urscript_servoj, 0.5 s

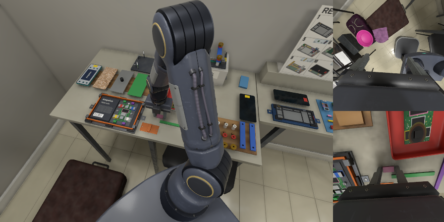R joints -21 35 -39 117 3 30 37, 393 -268 14, 0 0 -100, -77 -63 0, 38. L joints 24 -13 5 87 -18 98 -23, 276 406 365, 0 0 -100, 0 -100 0, 110. Torso joints 532. Base. Head -36 56. Camera 30 -42 674, 46 -33 -83, -59 -81 0
servoj([-0.3652, 0.6074, -0.6751, 2.0473, 0.0469, 0.5241, 0.6432]) # right
rq_move(167) # right
servoj([0.4238, -0.2271, 0.0884, 1.5240, -0.3127, 1.7181, -0.4024]) # left
rq_move(0) # left
set_torso([0.532])
set_base([0.000, 0.000, 0.0000])
set_head([-0.6309, 0.9699])

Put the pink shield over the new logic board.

servoj([-0.3705, 0.6082, -0.6797, 2.0526, 0.0445, 0.5130, 0.6469]) # right
rq_move(255) # right
